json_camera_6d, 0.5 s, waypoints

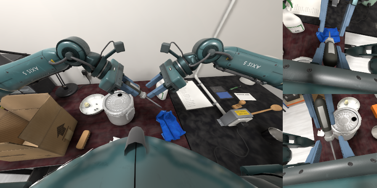R 34 -16 368, -71 51 49, -6 -74 68, 45. L -26 -16 359, 70 45 56, 5 74 -67, 28. Base. Head -2 47. Camera 578, 0 -68 -74
{"right": {"position": [0.034, -0.016, 0.368], "rotation": [-0.706, -0.450, -0.547, -0.056, -0.735, 0.676], "gripper": 0.045}, "left": {"position": [-0.026, -0.016, 0.359], "rotation": [0.715, -0.492, -0.497, 0.049, 0.744, -0.667], "gripper": 0.028}, "base": [0.000, 0.000, 0.000], "head": [-0.044, 0.827]}

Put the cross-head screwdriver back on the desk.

{"right": {"position": [0.008, 0.004, 0.386], "rotation": [-0.706, -0.450, -0.548, -0.055, -0.736, 0.675], "gripper": 0.045}, "left": {"position": [-0.026, -0.016, 0.359], "rotation": [0.715, -0.492, -0.497, 0.049, 0.744, -0.667], "gripper": 0.001}, "base": [0.000, 0.000, 0.000], "head": [-0.044, 0.827]}
